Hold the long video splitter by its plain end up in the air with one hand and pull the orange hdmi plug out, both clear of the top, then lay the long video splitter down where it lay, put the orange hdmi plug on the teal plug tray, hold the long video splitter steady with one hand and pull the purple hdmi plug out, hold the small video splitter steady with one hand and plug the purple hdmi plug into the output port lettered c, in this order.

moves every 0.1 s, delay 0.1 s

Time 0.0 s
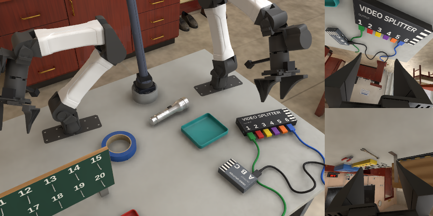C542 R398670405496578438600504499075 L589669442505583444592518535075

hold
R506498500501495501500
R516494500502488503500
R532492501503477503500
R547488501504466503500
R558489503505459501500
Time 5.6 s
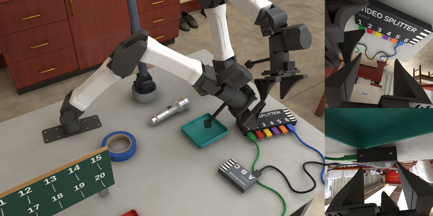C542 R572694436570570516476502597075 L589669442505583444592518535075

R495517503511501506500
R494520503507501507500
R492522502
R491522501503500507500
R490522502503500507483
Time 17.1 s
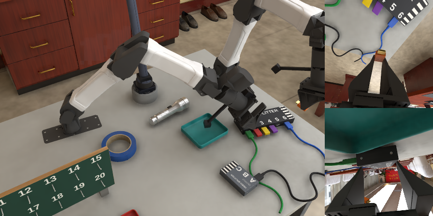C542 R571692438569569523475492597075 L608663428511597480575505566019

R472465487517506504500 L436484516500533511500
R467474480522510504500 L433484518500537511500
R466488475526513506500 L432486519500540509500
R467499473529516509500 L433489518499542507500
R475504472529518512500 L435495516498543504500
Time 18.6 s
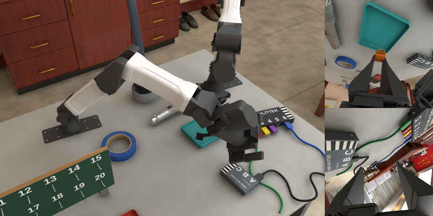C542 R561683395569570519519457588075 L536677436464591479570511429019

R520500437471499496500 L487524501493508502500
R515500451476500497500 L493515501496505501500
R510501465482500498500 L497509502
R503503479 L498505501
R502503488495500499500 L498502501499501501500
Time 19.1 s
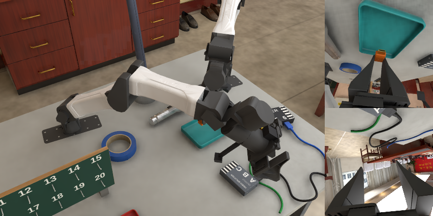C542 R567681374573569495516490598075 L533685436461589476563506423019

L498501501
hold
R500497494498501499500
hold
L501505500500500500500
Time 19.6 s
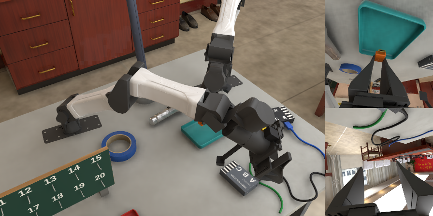C542 R567687373571571496516490598075 L533686436461589476563507423019

L504511500502500500500
L505518500502500499500
L504522500
L503522501
L503519502
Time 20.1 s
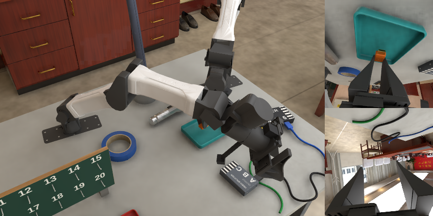C542 R566688374570572496516489598075 L534690436462590477563507423019

L502517501
L502516502501500500500
L502514502
L501512503
L501509502501500500500
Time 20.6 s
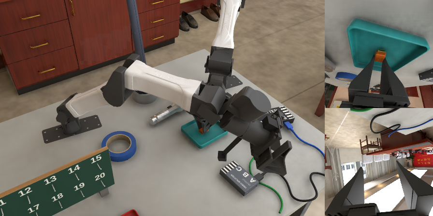C542 R567688374570571496516490598075 L534696436462590477563507423019

hold
L501508504
hold
L501508504502500499513
hold
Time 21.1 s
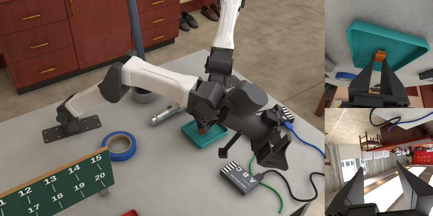C542 R567685373572570495516491598075 L534696436462590477563507423019

hold
hold
L501507505
R497487501496501501500 L501494502501500500500
R492485509493501505500 L500477499499500500500
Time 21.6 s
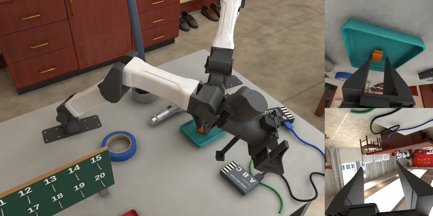C542 R568685373572569495516491598075 L534696436462590476563506423032

R483482517488502510500 L504461500498498502500
R475480529484502515500 L511451499495495505495
R474470537481500514500 L522460505494489508500
R476461539481498510500 L534477512495483511500
R475461539484494507500 L544491515497476512500
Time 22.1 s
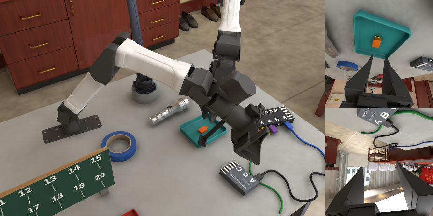C542 R561676382562576478517514598075 L539683437460587471569508428027

R475467537489491505500 L551499518500470513500
R479477539495487502500 L552500515504466514500
R485486541501485500500 L551499509508464514500
R493496544504483499500 L548500505514464513500
R501503546504482500500 L547501502520465512500
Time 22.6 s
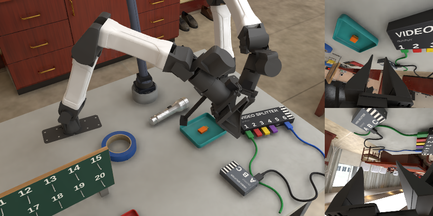C542 R554665398563575481501524597075 L561681440464581453592523468027

R508515549503483501500 L543499496524470509500
R513527551502485503500 L540498492527476505500
R518534550502488504500 L537499490529482501500
R523536549502490504500 L534502490530487498500
R524534548504493503500 L533505491531491495500
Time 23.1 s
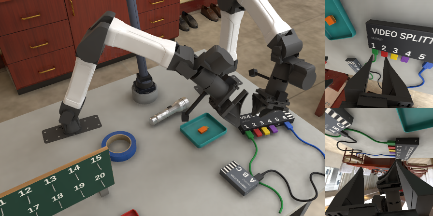C542 R559671418565576497481520596075 L578681438472592474593533515027

R524532548506495502500 L532507492532494492500
R520531546507496502500 L529510493531498491500
R518529542507497502500 L526512494529500490500
R514525533506498502500 L520511497523501492500
R509520525505499502500 L515509498517502494500
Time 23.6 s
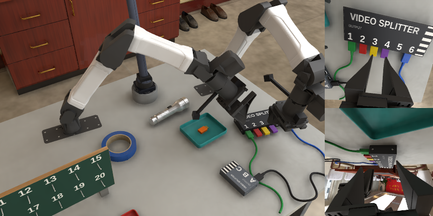C542 R569682436565576507474513596075 L591684435484598515594511531027

R503515516 L509506499510502496500
R500511509 L504504498505501498500
hold
hold
R500502503
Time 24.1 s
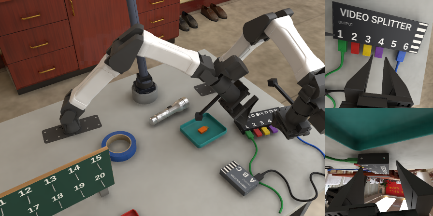C542 R571685440565575509474511596075 L594686435488596526595503531027

R504502502502500504500
R508502501502500503500
R510501500502500503500
R510502500502500502500
R508503499
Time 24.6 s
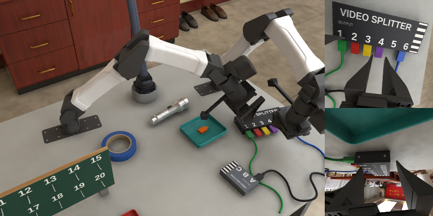C542 R575682440565575510474510596075 L594686435488596526595503531027

hold
R505497498
hold
hold
R499500496501500498500 L500504499502500500500
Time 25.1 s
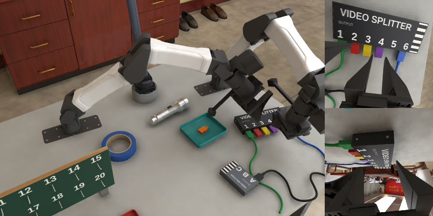C542 R576682440565576510474509596075 L594686435488596526595503531027

R496498495500500496500 L500508499503500500500
R494498495500500496500 L500514501503500500500
R493499496500499497500 L499518502503500500500
R497501494501499498500 L499520503
R501504492503500499500 L498520503
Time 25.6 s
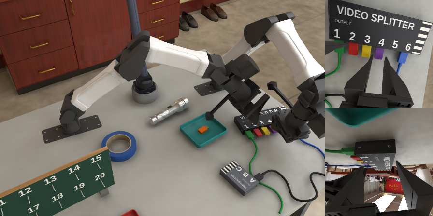C542 R574687439566575510474509596075 L594689435488595527595503531027

R505499492507501499500 L498517503
R509494494511501498500 L499513502
R510495494512502499500 L499509502
R502509496512501503483 L499507501501500500482
hold
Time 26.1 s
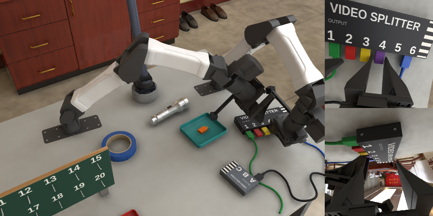C542 R575685437566573519475498597075 L594693436488595528595503531025

R495518500505500506500
hold
R496511500502500504500
R485526500501501509500
R473542500501501516500
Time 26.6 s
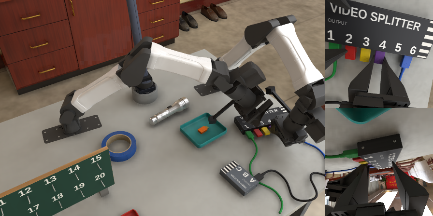C542 R574690437562576523475492596058 L594693435488595528595503531019

R473542499501501516500
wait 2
R486520499501501508517
R495503498500501502500
R494495502494500500500
R491489506487499499500
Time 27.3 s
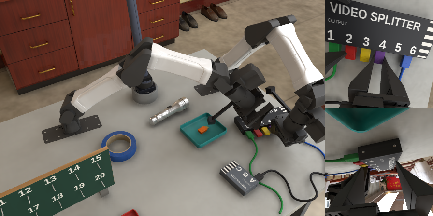C542 R573691437561576522476491597075 L594693435488595528595503531019

R487487506484500498500
R486491507485499500500
R488497506490499501500
R494501503
R499504496499500500500
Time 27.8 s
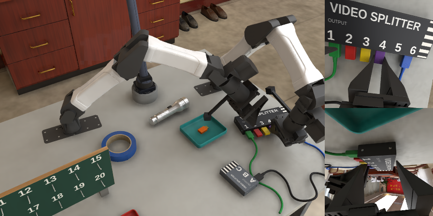C542 R570689438562578509475508597075 L594693435488595528595503531019

R505505493503500499500
R504509494507500501500
R501514496511501504500
R499517498513501506500
R495519499512501507483
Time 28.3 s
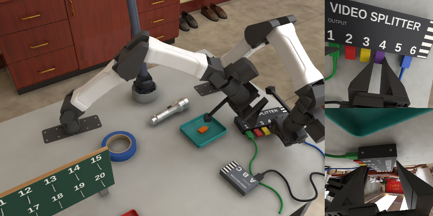C542 R570692437561578514475502597075 L594693435488595528595503531019

R495516499509501506500
hold
hold
R494515498502501504500
R481533499502501512500
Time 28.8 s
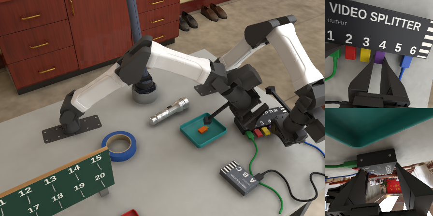C542 R569694438557579521474492596070 L594694435488596527595503531019

R467551499502502519500
R464554500502502520500
R464554500
R464554500503502520500
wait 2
R443570516506499531500 L507507480492500496500
R422586531510495541500 L515508458482500491500
R400598540514493551500 L522506439474500488500
R381608550518492559500 L529502421467501485500
R366614559521491566500 L535495403456502482500
R354618569524490571500 L539487390448503479500
R348619576525490573500 L540490388450503479500
R353613575525490571500 L538495397458503481500
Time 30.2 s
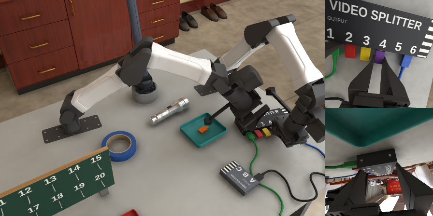C542 R567696438553582521474493596070 L595694431490597521595503531019

R390597556519494555500 L512498466490500495500
R435572533513498535500 L486508537519497509500
R475533514507502515500 L472513570535496516500
R505499498502504498500 L471507572536497516500
R510493494501504495500 L481501551526498511500
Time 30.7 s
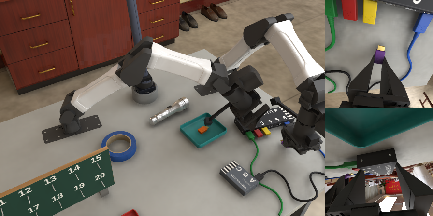C542 R569695438555580523472492596070 L599693420497600508595500531019

R508493493500503496500
L498501511506499502500
hold
R505494497499502497510
hold
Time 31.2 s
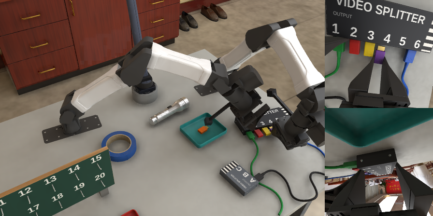C542 R570694437558579523474491596070 L594693432488595528595502532019

L499501504
R502492499499500500500 L500488500501500499500
R501484501499500502500 L501473495497499497500
R497464492499504501500 L503460490490493498500
R493451484499509500500 L503452487483485500500
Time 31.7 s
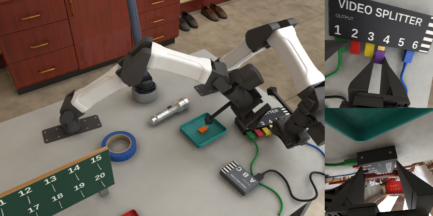C542 R570692438557579522474492596075 L594690432488595529595502532019

R481461481499513503500 L499454485482474504500
R473474477499517505500 L497465484485465507500
R475483473498520504500 L493481484493460510500
R476490471498522503500 L489494483500459513500
R480495470497523501500 L486501482505458513500
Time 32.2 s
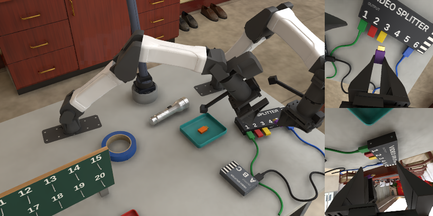C542 R564680430557582510493493599075 L593677426476597504576516564019

R482498470497524500500 L484507481510459513500
R483501469497525500500 L480512480514459511500
R484502466496527499500 L476514479517460508500
R482505462496529497500 L475514478518460503500
R480506459495531496500 L473513475517461499500
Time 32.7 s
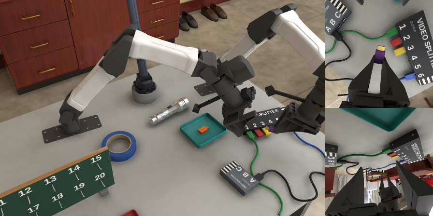C542 R557682418554583487528497596075 L586677418462592497522513597019

R480507455494533494500 L470515474515463494500
R481506453493534493500 L469515474513465489500
R483506454493532492500 L470513474508469485500
R484506458493529492500 L473512475505473485500
R488509467494523495500 L480509482502479488500
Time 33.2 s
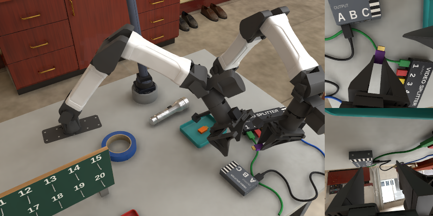C542 R549688400546578457568501573075 L573685407472596499469492595019

R491511476496516498500 L486507488501485491500
R495510485497510499500
hold
L499498499
hold
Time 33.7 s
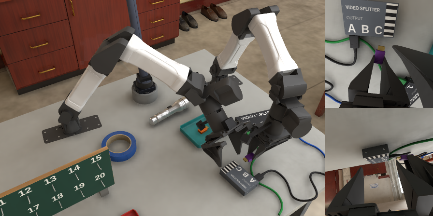C542 R546689391539572443582500557075 L567689402483599497449494586019

L500499500
R497511494500503502500 L499504501501499499500
R499511492499504502500 L499510500502499500500
R498516493 L498515499
R498520495499502502500 L498519498502500500500
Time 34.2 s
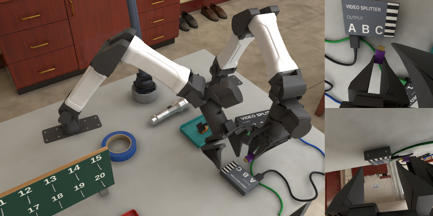C542 R546691390537573442583502555075 L567690401483599497449494586019

R499520495 L497520498
R498519496 L497519499
R497518496 L497515500
R496517496500502502473 L498511500
hold
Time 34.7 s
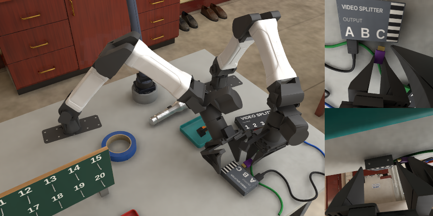C542 R546696390537572442584502555075 L566695400483599498449493586019

L499507501
R496510498
R493514499500501503500
R480531505504500510500
R467548512507499517500
R465552514508499518500
R465552514
R465552514508499518500
hold
R464552514 L498506501
R462555515509499520500 L493505499501499500500
R459558516510499521500 L488504497500499501500
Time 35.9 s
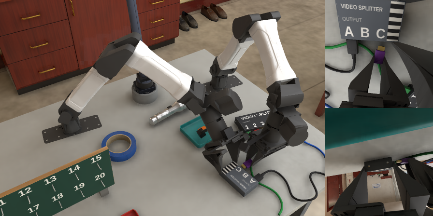C542 R546697390536572441583503555060 L566695400483599498449493586019

L487501492499499501500
L488497487497500502500
R463557519511498520500 L488491484495501504500
R467556522512497518500 L485484479492501506500
R472555524513496516500 L485480473488501507500
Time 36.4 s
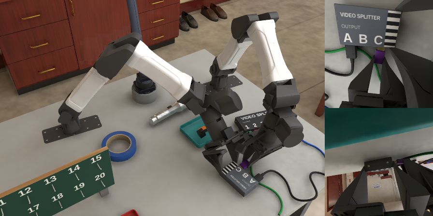C542 R546697390536572441583503555060 L563694399483598498448493585019

R477554527513495514500 L486480468486501508500
R479553528513494513500 L488481464483500509500
R480553529514494513500 L491482461481498511500
R482553530514494512500 L491479461478496513500
R483552532 L490475465477494514500
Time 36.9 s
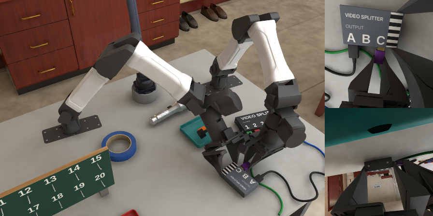C542 R546697390537572442584502555060 L564694397480598495447494584019

R484552533514493512500 L487475472479493514500
R486551535515492511500 L484477478483493512500
R488551536515492510500 L479477481488497509500
R490550538515491509500 L475477484491502506500
L475476484491504506500
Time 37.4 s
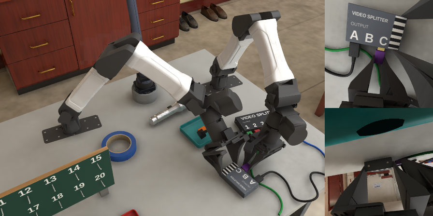C542 R546697390537572442584502555060 L563695396473596487439493579019

hold
L475476483
hold
R493548540516491508500 L473475482490505508500
R507542550518488503500 L464471473485508512500
R523535563521483497500 L452466463480510517500
R540527578525478491500 L440460453477512518500
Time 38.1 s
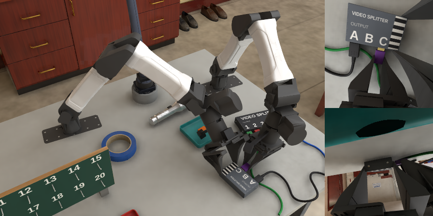C542 R546697391537572442583502555060 L563695396474596488439493579019

R555520592527473485500 L431454447475513520500
R563515601529471482500 L429452449472515525500
R568511607530469479500 L428451453468517529500
R571509612530467478500 L423446447468518528500
R574506615531466476500 L417441442469517526500
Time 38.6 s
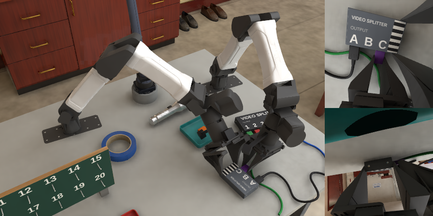C542 R547697391538573443583500556060 L561695395473595487440493580019

R574506615 L419438445467516528500
R568509609530468479500 L426440452466514530500
R537526575523478491500 L448459463475509521500
R501543540515489506500 L473481476488505509500
R470551518510497518500 L493496494498501501500
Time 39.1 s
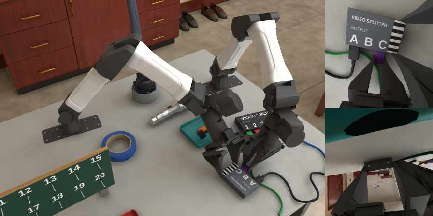C542 R546697391537573443583501556059 L561695395474596488440494580019

R444556503506502527500 L509507510506498495500
R437557500506504529500 L512510514508497495500
R440554500506504528500 L512509514
R467536503505501516500 L504505507505499499500
R493518505504499505500 L496501500502500501500
R497514505503499503500 L495500499501500502500
hold
R496514503
hold
L497501500501500501511
hold
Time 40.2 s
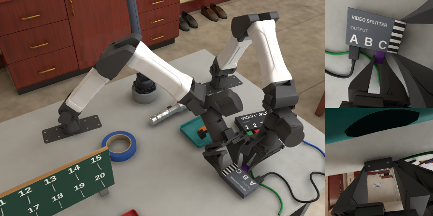C542 R546697389536572440584503554059 L562695395477597489439495579020

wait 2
L498499500
L501487498500499500500
L504474497498498499500
L507459501
R496513503 L509448507497499498500
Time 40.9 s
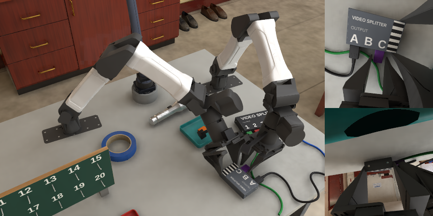C542 R546697389536572440584503554059 L563693395477597490439494579030

R497507504501498502500 L511446512
R498502504500498500500 L511452515
R496501506500497500500 L509464515498499499500
R493500509500496500500 L506475512499498499500
R491499511501495501500 L504483507
